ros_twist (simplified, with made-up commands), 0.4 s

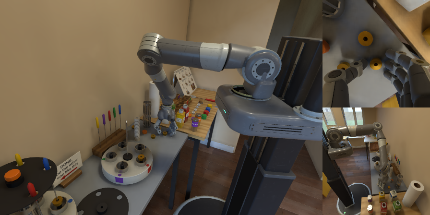R 369 -339 24, 0 0 -100, -95 -33 0, 42, tips 0 -34 176, 30 31 178, 0 31 179, -30 32 178. Base. Camera 369 643 677, 3 -90 -44, -100 -6 5

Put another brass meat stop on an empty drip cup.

twist: {linear: {x: 0.000, y: 0.000, z: 0.000}, angular: {x: 0.00, y: 0.00, z: 0.00}}
gripper: {position: 0.024}
thumb: {thumb_x: 0.000, thumb_y: 0.025, thumb_z: 0.000}
index: {index_x: 0.000, index_y: 0.000, index_z: 0.000}
middle: {middle_x: 0.000, middle_y: -0.023, middle_z: 0.000}
ring: {ring_x: 0.000, ring_y: 0.000, ring_z: 0.000}
cmd_vel: {linear: {x: 0.000, y: 0.000}, angular: {z: 0.000}}
